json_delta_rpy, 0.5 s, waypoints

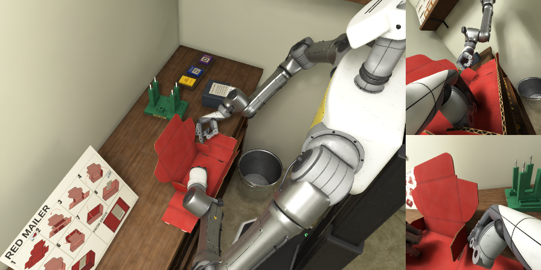R 514 -92 863, -16 72 -67, 99 15 -8, 0, tips 22 48 87, 19 52 134, 6 47 80, -11 43 71. L 440 71 836, 15 -31 -94, -40 85 -34, 0, tips 23 -48 87, 19 -50 133, 6 -47 80, -11 -43 71. Base. Camera 155 700 2014, 26 -56 -79, -90 -44 2

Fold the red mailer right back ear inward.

{"right": {"position": {"x": 21.7, "y": 34.4, "z": 0.3}, "rotation": {"roll": 1.3, "pitch": 7.4, "yaw": 8.7}, "thumb": {"thumb_x": -0.1, "thumb_y": -0.3, "thumb_z": 0.4}, "index": {"index_x": 0.1, "index_y": -0.6, "index_z": 0.1}, "ring": {"ring_x": 0.0, "ring_y": 0.0, "ring_z": -0.1}}, "left": {"position": {"x": -1.2, "y": 2.3, "z": -14.9}, "rotation": {"roll": 1.0, "pitch": 0.4, "yaw": 0.2}, "thumb": {"thumb_x": 0.0, "thumb_y": -0.1, "thumb_z": 0.0}, "index": {"index_x": 0.3, "index_y": 3.6, "index_z": -0.8}, "ring": {"ring_x": 0.0, "ring_y": 0.0, "ring_z": -0.1}}, "base": {"forward": -0.1, "left": 0.0, "turn_left": 0.0}}
